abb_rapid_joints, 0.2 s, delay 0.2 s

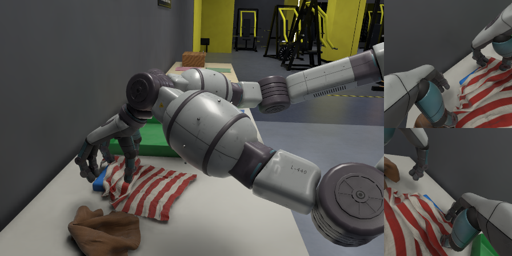R joints 89 19 -53 64 42 -66 18, 980 -80 49, 1 -2 -100, 96 28 0, 42, tips 21 27 153, 30 90 155, 6 89 154. L joints 85 21 -44 74 34 -76 27, 951 116 87, 0 -1 -100, -99 10 0, 70, tips 21 -13 153, 30 -103 155, 6 -103 155. Torso joints 453. Base. Camera 701 849 465, 6 -95 -32, -100 -7 2
T_ROB_R: MoveAbsJ [89.0,19.1,-53.0,64.0,42.3,-65.8,18.0], vmax, fine, tool0;
T_ROB_R: g_MoveTo 42.3;
T_ROB_R: Set_thumb [21.2,27.0,153.3];
T_ROB_R: Set_index [30.1,90.0,154.6];
T_ROB_R: Set_middle [5.9,89.4,154.4];
T_ROB_L: MoveAbsJ [84.5,21.2,-43.8,74.2,34.0,-76.3,27.1], vmax, fine, tool0;
T_ROB_L: g_MoveTo 70.2;
T_ROB_L: Set_thumb [20.8,-12.5,153.3];
T_ROB_L: Set_index [29.8,-102.9,154.9];
T_ROB_L: Set_middle [5.8,-103.3,154.6];
Set_torso [453.3];
Set_base [0.0,0.0,0.0];

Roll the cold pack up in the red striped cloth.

T_ROB_R: MoveAbsJ [88.6,20.0,-52.6,64.6,42.6,-65.8,17.5], vmax, fine, tool0;
T_ROB_R: Set_thumb [21.2,27.2,153.3];
T_ROB_R: Set_index [29.5,89.3,155.1];
T_ROB_R: Set_middle [5.7,89.7,154.6];
T_ROB_L: MoveAbsJ [84.6,21.2,-43.8,74.1,34.0,-76.3,27.1], vmax, fine, tool0;
T_ROB_L: g_MoveTo 69.7;
T_ROB_L: Set_thumb [21.1,-13.0,152.9];
T_ROB_L: Set_index [29.7,-103.0,155.1];
T_ROB_L: Set_middle [5.8,-103.4,154.7];
Set_base [0.1,-0.1,0.0];
